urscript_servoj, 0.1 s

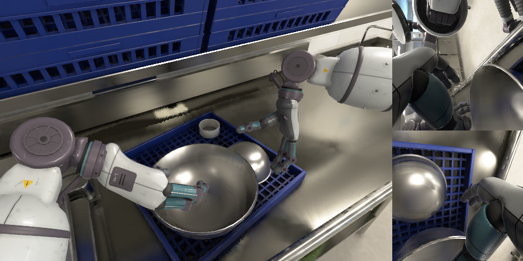R joints 140 -9 -90 73 -48 90 -26, 535 399 163, -52 63 -57, -5 -69 -72, 119, tips 21 -25 146, 30 141 146, 6 144 146. L joints -49 49 110 117 -23 92 54, 298 552 245, 72 -30 -63, 35 94 -4, 72, tips 22 -14 153, 30 -106 154, 6 -107 154. Torso joints 297. Camera 18 405 630, 74 26 -62, 30 -95 -5
servoj([2.4521, -0.1630, -1.5698, 1.2705, -0.8364, 1.5790, -0.4543]) # right
rq_move(0) # right
set_thumb([0.021, -0.025, 0.146]) # right
set_index([0.030, 0.141, 0.146]) # right
set_middle([0.006, 0.144, 0.146]) # right
servoj([-0.8481, 0.8585, 1.9148, 2.0337, -0.3950, 1.6083, 0.9394]) # left
rq_move(100) # left
set_thumb([0.022, -0.014, 0.153]) # left
set_index([0.030, -0.106, 0.154]) # left
set_middle([0.006, -0.107, 0.154]) # left
set_torso([0.297])

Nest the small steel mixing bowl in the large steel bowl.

servoj([2.4821, -0.1281, -1.5633, 1.3783, -1.0372, 1.4983, -0.7221]) # right
set_thumb([0.021, -0.033, 0.141]) # right
set_index([0.030, 0.140, 0.147]) # right
set_middle([0.006, 0.142, 0.147]) # right
servoj([-0.8123, 0.8619, 1.9678, 2.1039, -0.3281, 1.4321, 1.1769]) # left
rq_move(139) # left
set_thumb([0.022, -0.024, 0.153]) # left
set_index([0.030, -0.095, 0.154]) # left
set_middle([0.006, -0.096, 0.154]) # left
set_torso([0.299])
